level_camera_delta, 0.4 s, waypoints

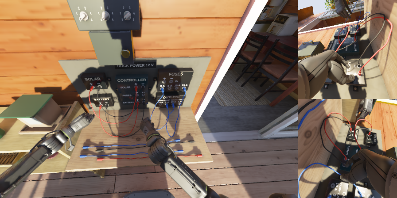R 4 521 328, 30 50 81, -89 -16 44, 12, tips 12 22 105, 13 57 106, 5 37 62, -8 34 55, -18 33 50. L -334 520 365, 0 42 91, -88 43 -20, 12, tips 13 -22 105, 13 -57 105, 6 -37 62, -8 -34 56, -18 -33 50. Base. Camera 655, 0 71 70, 100 0 0

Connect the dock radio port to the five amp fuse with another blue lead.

R570580383499555518501t501500500i500500500m500499500r500500500l500500499 L483543429482439494501t500501500i500499500m500500500r500500499l499500500 B500500500
